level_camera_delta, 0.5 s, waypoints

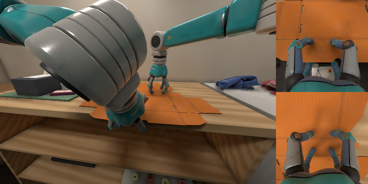R 97 143 448, 2 99 16, 64 11 -76, 60, tips 0 -36 123, 37 0 123, 0 37 122, -36 0 122. L -21 157 235, 7 74 67, 76 -47 44, 59, tips 0 36 123, 36 0 123, 0 -36 123, -36 0 123. Base. Camera 161, 0 33 94, 100 0 0

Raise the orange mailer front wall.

R500506500500501500499t500500500i500500500m500499502r500500502 L500500503501500500501t500500500i500500500m500500500r500500500 B500500500
